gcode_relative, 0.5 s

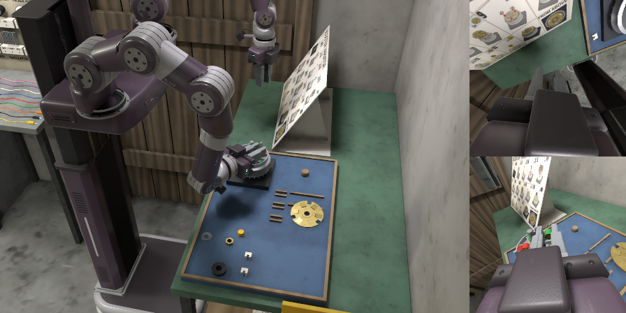R 423 -28 989, 50 85 -18, 86 -50 0, 17. L 387 248 1054, -1 0 -100, -57 -82 1, 22. Base. Camera 601 -1057 1849, -18 74 -65, 98 22 -2

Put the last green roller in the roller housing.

T1 G91 G1 X1.2 Y-1.2 Z-2.5 A0.0 B0.0 C0.0 S10.0
T2 G91 G1 X0.6 Y-0.8 Z-0.7
